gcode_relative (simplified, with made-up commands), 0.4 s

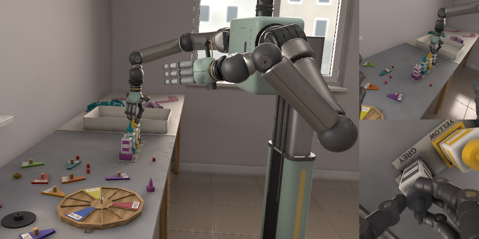R 483 -545 136, 0 0 -100, 72 69 0, 26, tips 0 -23 146, 23 5 144, 0 21 151, -23 5 144. L 378 224 463, 33 -93 -16, -94 -34 4, 126, tips 0 76 145, 23 -74 147, 0 -74 147, -23 -74 147. Base. Camera 630 1355 585, -19 -95 -23, -98 19 4

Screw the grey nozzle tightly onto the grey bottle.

T1 G91 G1 X0.4 Y-0.6 Z-0.2 A-0.1 B-0.4 C-32.3 S11.7
